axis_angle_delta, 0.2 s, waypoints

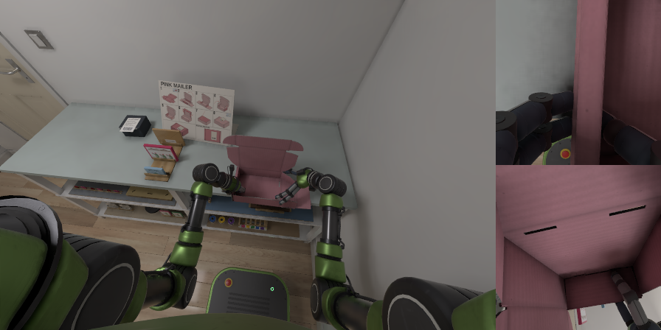R 534 -94 859, 5 75 -66, -99 13 8, 126, tips 0 -71 146, 12 95 135, -12 78 143. L 490 119 826, 26 -5 -97, -5 -100 3, 6, tips 0 14 144, 12 -10 146, -12 -9 146. Base. Head 7 54. Camera 102 8 1586, 58 7 -81, 12 -99 0

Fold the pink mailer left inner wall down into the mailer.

right position: -0.1 0.2 -0.3; rotation: -0.60 0.31 0.74 0.5; thumb: 0.0 1.6 0.4; index: 0.0 -1.4 0.9; middle: 0.0 0.1 0.0
left position: 0.1 -0.1 -0.9; rotation: 0.99 0.15 0.00 1.5; gripper: 0.0; thumb: 0.0 -2.7 -1.5; index: 0.0 2.7 -1.4; middle: 0.0 2.6 -1.4
base: 0.0 0.1 0.0
head: -0.1 0.0
